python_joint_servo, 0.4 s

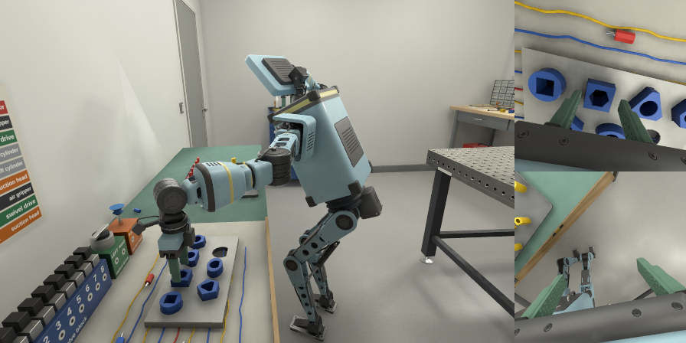R joints 160 66 -85 123 -49 114 -113, 307 -303 331, 0 0 -100, 0 -100 0, 110. L joints 121 112 -94 55 -91 88 -30, 108 847 56, 1 0 -100, 46 -89 0, 59. Torso joints 401. Base. Camera -381 1263 528, 48 -81 -33, -87 -49 -4
right.servo_j([2.791, 1.157, -1.490, 2.153, -0.847, 1.997, -1.968])
right.gripper.move(0.110)
left.servo_j([2.115, 1.962, -1.649, 0.961, -1.582, 1.538, -0.525])
left.gripper.move(0.059)
torso.move(0.401)
base.move(0.000, 0.000, 0.000)

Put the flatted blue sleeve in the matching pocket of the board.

right.servo_j([2.786, 1.159, -1.493, 2.156, -0.851, 1.993, -1.970])
left.servo_j([2.127, 2.067, -1.564, 1.349, -1.620, 1.635, -0.177])
torso.move(0.402)
